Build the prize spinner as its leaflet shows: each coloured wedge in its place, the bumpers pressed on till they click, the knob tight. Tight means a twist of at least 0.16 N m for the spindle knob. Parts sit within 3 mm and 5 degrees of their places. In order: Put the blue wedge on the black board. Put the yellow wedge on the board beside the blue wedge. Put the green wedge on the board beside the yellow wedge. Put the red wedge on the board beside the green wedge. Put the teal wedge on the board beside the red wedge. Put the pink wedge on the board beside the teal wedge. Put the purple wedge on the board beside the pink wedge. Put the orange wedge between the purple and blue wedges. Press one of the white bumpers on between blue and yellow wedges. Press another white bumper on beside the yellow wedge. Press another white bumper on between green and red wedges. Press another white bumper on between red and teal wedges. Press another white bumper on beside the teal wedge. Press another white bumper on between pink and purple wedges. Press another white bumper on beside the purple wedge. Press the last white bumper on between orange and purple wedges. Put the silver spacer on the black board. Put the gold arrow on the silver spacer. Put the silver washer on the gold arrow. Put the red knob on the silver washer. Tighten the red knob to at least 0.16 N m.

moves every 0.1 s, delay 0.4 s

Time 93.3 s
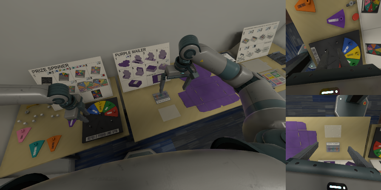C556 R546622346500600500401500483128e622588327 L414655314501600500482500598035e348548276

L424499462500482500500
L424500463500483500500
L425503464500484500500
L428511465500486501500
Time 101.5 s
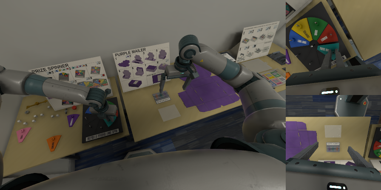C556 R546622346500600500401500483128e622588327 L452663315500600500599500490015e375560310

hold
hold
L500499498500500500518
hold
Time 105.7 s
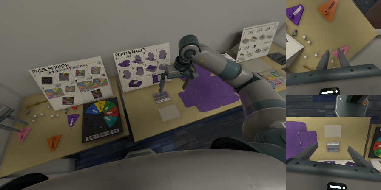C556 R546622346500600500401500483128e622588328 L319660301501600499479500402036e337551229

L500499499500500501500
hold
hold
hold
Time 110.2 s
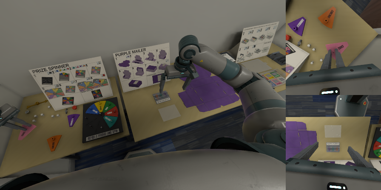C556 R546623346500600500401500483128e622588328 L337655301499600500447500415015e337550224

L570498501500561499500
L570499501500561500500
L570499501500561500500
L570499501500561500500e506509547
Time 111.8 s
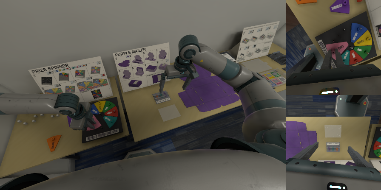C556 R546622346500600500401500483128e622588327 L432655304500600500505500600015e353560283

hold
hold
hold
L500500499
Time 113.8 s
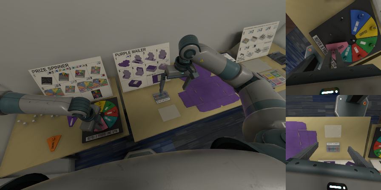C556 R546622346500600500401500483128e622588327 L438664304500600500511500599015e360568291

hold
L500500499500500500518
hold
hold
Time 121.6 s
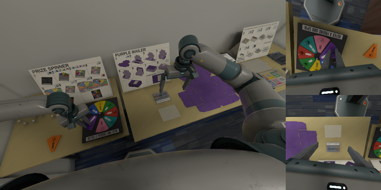C556 R546623346500600500401500483128e622588327 L420656305500600500422500437015e347565270

L501513501
L502517501500499500500
L501516500
L501515499
L500516499501500500500
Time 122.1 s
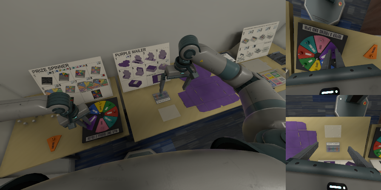C556 R546623346500600500401500483128e622588327 L420657306500600499423500437015e347565270

L500518499e504507504
L500518499
L500513499
hold
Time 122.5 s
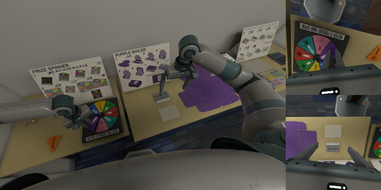C556 R546623346500600500401500483128e622588327 L421663306500600499423500436015e348568271

hold
hold
hold
L500500499500500500518
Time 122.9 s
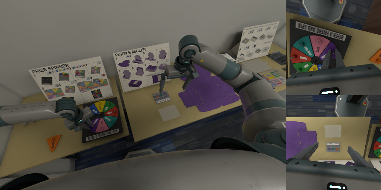C556 R546622346500600500401500483128e622588327 L420668306500600500423500436015e349570271

hold
hold
hold
L501497499
L500486499
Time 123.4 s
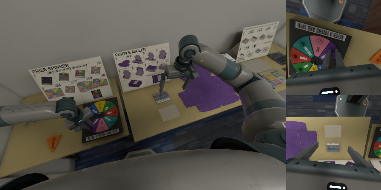C556 R546622346500600500401500483128e622588327 L420668306500600500423500436030e349570271

L496472498500502500500
L478462492500509500505
L457462484500517501500
L437472478500525500497
L425485474500531500500
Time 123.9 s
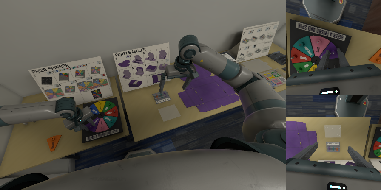C556 R546622346500600500401500483128e622588327 L420665306500600500423500436033e348569271

L419495472500534500500
L418502472500535500500
L420511473500534501500
L425519475500531501500
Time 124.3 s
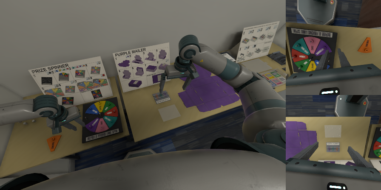C556 R546622346500600500401500483128e622588327 L407656301500600500412500452035e342561258

L440525479500523501500
L456525485500515501500
L475518491500508501500
hold
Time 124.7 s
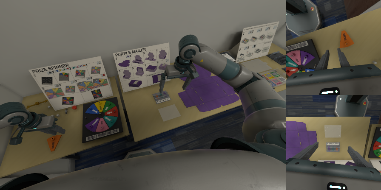C556 R546622346500600500401500483128e622588328 L380657293501600500401501489035e337553232

L497502498
hold
hold
hold
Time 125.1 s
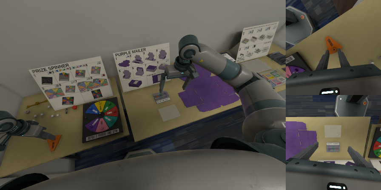C556 R546622347500600500401500483128e622588328 L366665288500600500400500506035e338551223

L501509499
L501519499500500500489
L501523499
L501519500
L501511499
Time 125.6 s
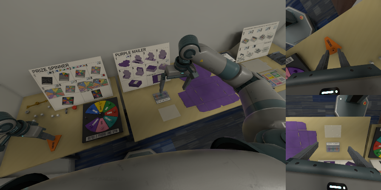C556 R546622346500600500401500483128e622588328 L365665288500600500400500507035e337551222

L501506500
hold
L501500499500500501475
hold
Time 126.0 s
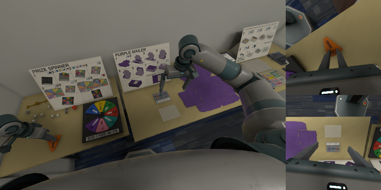C556 R546622346500600500401500483128e622588328 L365672288500600500400500507024e338553225

hold
hold
L501498499
L501484499
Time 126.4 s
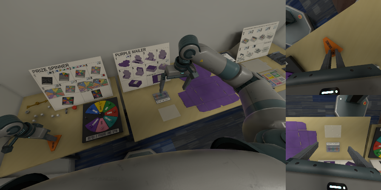C556 R546622346500600500401500483128e622588328 L365673288500600500400500507015e337554227

L502469499
L506457503
L509456505
L509468505
hold
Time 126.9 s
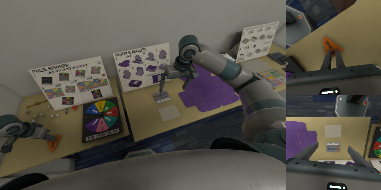C556 R546622346500600500401500483128e622588327 L366671288499600500400499507015e338554226

hold
hold
hold
hold
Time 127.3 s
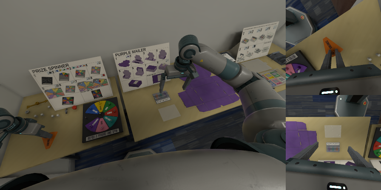C556 R546622347500600500401500483128e622588328 L367658290499600500400499507015e337550222

L511495506501492500500
L522492514501483500500e499503523
L535490524500469500500e499504537
L543490530500458500500
L547491533500449500500
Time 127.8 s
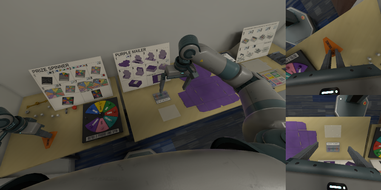C556 R546622346500600500401500483128e622588328 L368658290499600500400499507015e338550221

L548494533500445500500
L548496532501443499500
L548498532501443499500e511512557
L549501533501443499500
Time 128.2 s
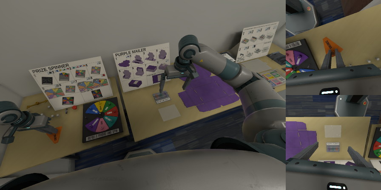C556 R546622347500600500401500483128e622588328 L377656296499600500402499479015e337551231

L550503535500445500500
L546504532500455500500
L540504526500468500500
L526502517501482500500
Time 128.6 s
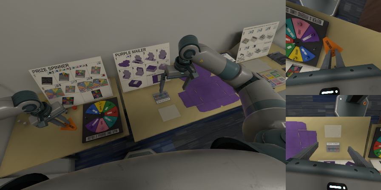C556 R546623346500600500401500483128e622588327 L394654308500600500440500420015e340556253

L514501508
hold
hold
hold
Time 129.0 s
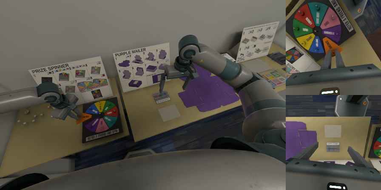C556 R546623346500600500401500483128e622588327 L406656317499600499481499402015e345561266

hold
hold
L500499499500499500500
hold
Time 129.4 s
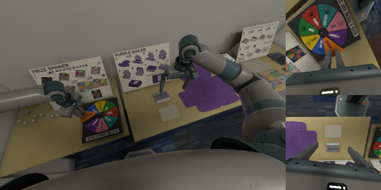C556 R546622346500600500401500483128e622588327 L410656320500600500488500401015e347562270

hold
hold
L500506499
L500512500
L500516499
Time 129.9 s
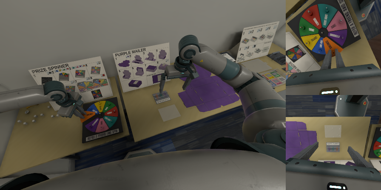C556 R546623346500600500401500483128e622588327 L410656320500600500489500401015e347562270

L500515500
L500516499
L500517499
L500518499e503507504
L500517499e504507505
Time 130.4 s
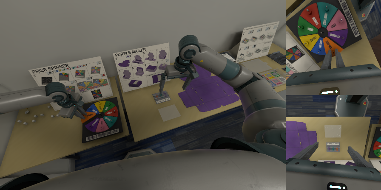C556 R546623346500600500401500483128e622588327 L410659320500600500489500401015e347564270

L500512499e503505504
Le501502502
hold
hold
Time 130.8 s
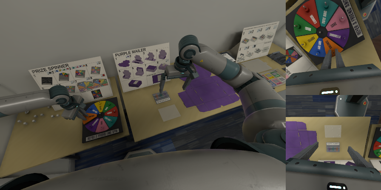C556 R546623346500600500401500483128e622588327 L409665320500600500489500401015e348567270

hold
L500499499500500500518
hold
hold
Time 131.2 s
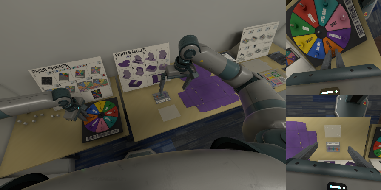C556 R546622346500600500401500483128e622588327 L409668320500600500489500401015e348568271

hold
L500492499
L500480499
L489468498500503500500
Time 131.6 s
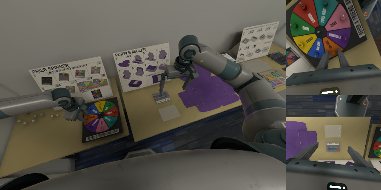C556 R546623346500600500401500483128e622588327 L409668320500600500489500401033e348568271

L470461497500509500500
L447466495500515500493
L430478493500520500500
L421489494500524500500e483477452
L417496495500527500500
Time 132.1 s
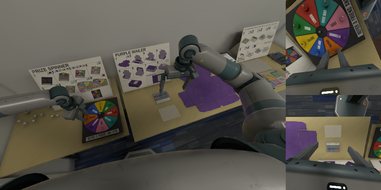C556 R546623346500600500401500483128e622588327 L409664320500600500488500401033e347565270

L416498500500529500500
L416499504500529501500
L416500510500529501500
L417501515500528501500
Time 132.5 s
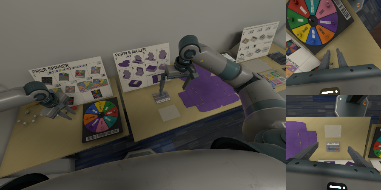C556 R546622346500600500401500483128e622588327 L389655318500600500469500405026e341557255

L420507518500527501500
L424515520500524501500e504506520
L435522518501519501500e506510525
L449525514501513501500e507512526
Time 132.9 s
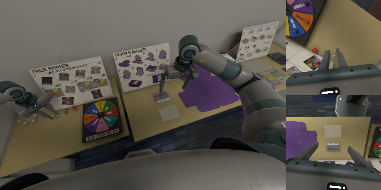C556 R546622346500600500401500483128e622588327 L358655320501600500437500422026e339553244

L468521509501508501500e506511520
L484514504
hold
hold
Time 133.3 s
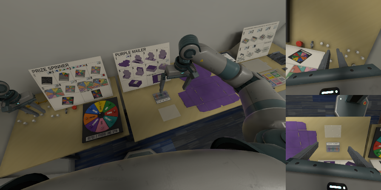C556 R546622346500600500401500483128e622588327 L334660326501600500420501440026e340556250

L502499500500500501500
hold
L502501500
L501509500
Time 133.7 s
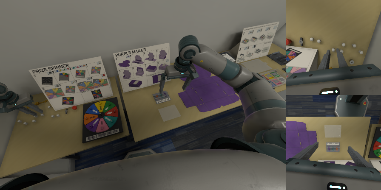C556 R546623346500600500401500483128e622588327 L328665328501600500417501444026e341558253

L501518500500500501500
L501522500
L500519499
L501512499
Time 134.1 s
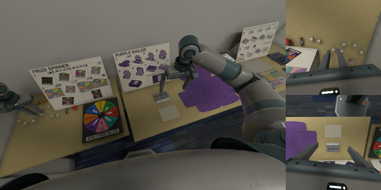C556 R546623346500600500401500483128e622588327 L328666328500600500417500445026e341558254

L501505499500500500473
L501500499
hold
hold
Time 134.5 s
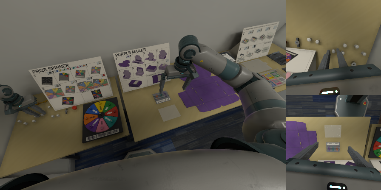C556 R546623346500600500401500483128e622588327 L328672328500600500417500445026e342561256

L501496499
L501483499
L502468499
L507457500
L512456501
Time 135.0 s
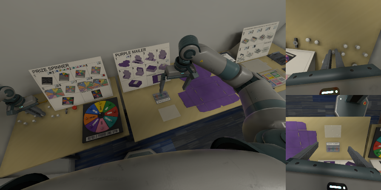C556 R546623346500600500401500483128e622588327 L328673328500600500417500445014e342562256

L511468501
hold
hold
hold
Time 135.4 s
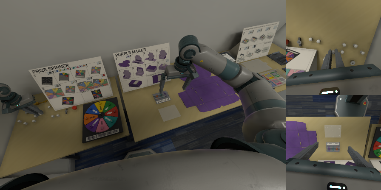C556 R546623346500600500401500483128e622588327 L328666328500600500417500445014e341559253

hold
hold
hold
hold
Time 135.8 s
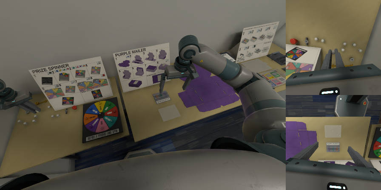C556 R546623346500600500401500483128e622588327 L330658329500600500417500444014e340556251

L502498499
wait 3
L514494501e500495504
L529490503
L550486505
L566485507
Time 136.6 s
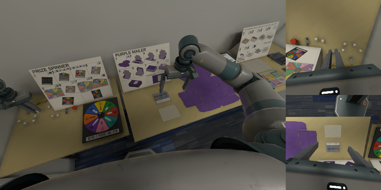C556 R546623346500600500401500483128e622588327 L331658328500600500417500445014e340556251

L578489508500501500500
L583493510
L585497510e509503531
L586498510500501499500e512503538
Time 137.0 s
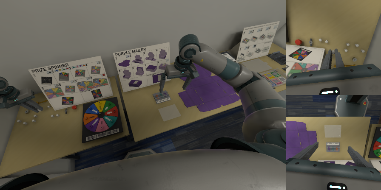C556 R546622346500600500401500483128e622588328 L338655330499600500417500444014e340553251

L586499509
L585499509
L584500509
L581500509
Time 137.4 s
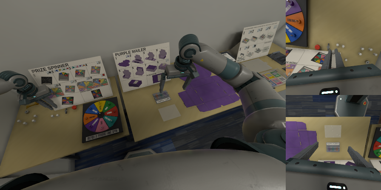C556 R546622346500600500401500483128e622588328 L363653333499600500416499445014e341554257

L569501507e523509544
L553502505
L532501502
hold
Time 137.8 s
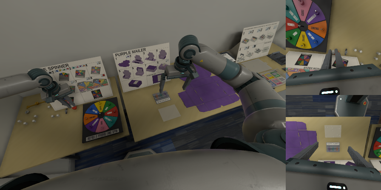C556 R546622346500600500401500483128e622588327 L394654337499600500416499446014e348558274

hold
L501499499
hold
hold
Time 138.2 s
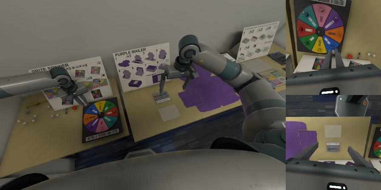C556 R546622346500600500401500483128e622588327 L410654339499600500416499446014e352559282

L500499500500501500500
L500501499
L501508497
L501515495
L502519496
